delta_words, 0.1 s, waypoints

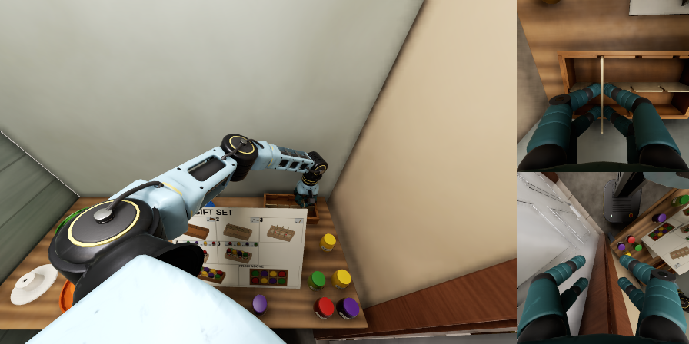R 310 210 -68, 0 100 0, -77 0 64, 45, tips 19 -31 131, 19 30 131, -19 30 131, -19 -30 131. L 196 625 444, 0 100 0, -100 0 5, 0, tips 19 6 130, 19 -8 130, -19 -8 130, -19 6 130. Base. Head 40 45. Camera 707, 0 71 71, 100 0 0

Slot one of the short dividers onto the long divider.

R right 0 close 1t500500500i500500500m500500500r500500500 L left 1 down 34 tipaway 0t500490495i500518491m500517491r500483490 B500500500 E497499
